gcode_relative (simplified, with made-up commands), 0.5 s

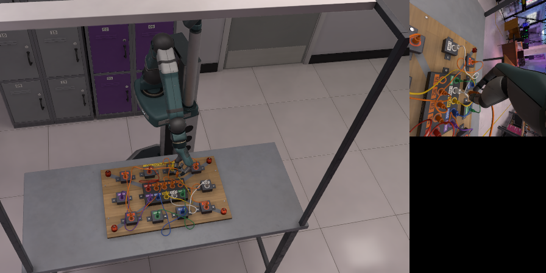R 150 527 170, 48 9 -87, -50 85 -18, 0, tips 16 37 124, 16 59 125, 7 44 64. Base. Camera 693 1546 1846, -35 -54 -77, -89 44 10

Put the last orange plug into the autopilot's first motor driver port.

G91 G1 X-14.7 Y-7.6 Z-40.6 A0.0 B0.4 C1.1 S0.0
M100 (thumb) -0.5 -3.7 1.2
M100 (index) -0.8 4.6 2.0
M100 (middle) 0.1 0.3 0.5
